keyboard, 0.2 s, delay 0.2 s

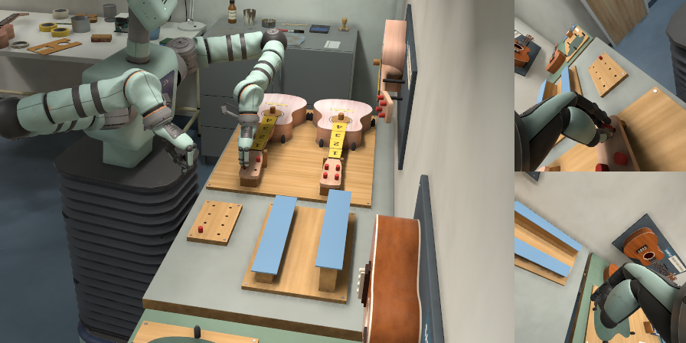R -154 647 1158, 0 100 0, 84 0 -54, 0, tips 17 37 67, 15 39 104, 5 37 62. L -24 858 1590, 3 99 14, 2 -14 99, 5, tips 13 -28 104, 20 -45 106, 5 -46 105. Base. Camera 934, 1 49 87, 100 -2 0

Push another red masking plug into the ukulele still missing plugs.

L> a1 f6 w2 x5
